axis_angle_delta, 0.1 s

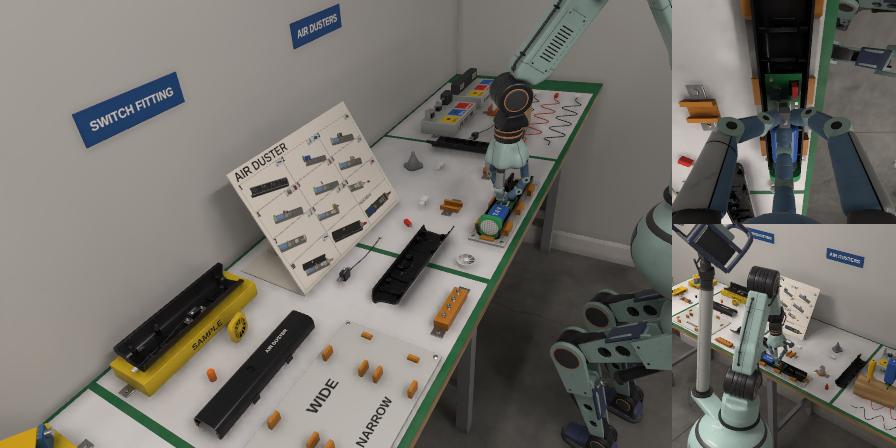R 288 208 864, 1 -5 -100, -96 29 -2, 8, tips 0 -12 146, 12 7 146, -9 6 146. Base. Camera -220 1141 1498, 65 -52 -55, -68 -72 -12

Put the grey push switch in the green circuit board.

position: 0.0 0.0 -0.6; rotation: 0.33 0.79 -0.52 0.6; gripper: 0.0; thumb: 0.1 1.3 -0.6; index: -1.6 -1.3 -1.1; middle: 1.2 -0.7 -0.7
base: 0.0 0.0 0.0
